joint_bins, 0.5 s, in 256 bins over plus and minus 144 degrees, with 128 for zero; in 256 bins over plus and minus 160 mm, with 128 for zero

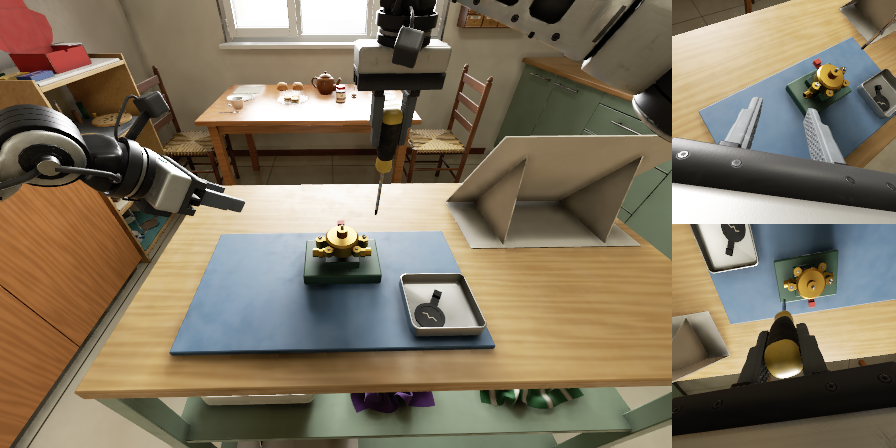R joints 105 24 -82 73 -83 105 -130, 521 -128 309, 7 1 -100, 1 100 1, 29. L joints 87 60 -84 115 -97 47 10, 503 132 225, 50 -55 -67, -73 -68 0, 48. Torso joints 456. Base. Head -6 40. Camera 124 -9 478, 76 -8 -65, -10 -100 0

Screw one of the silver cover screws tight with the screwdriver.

125 125 126 126 128 126 99 44 130 128 126 128 128 127 128 112 128 128 128 128 128 128
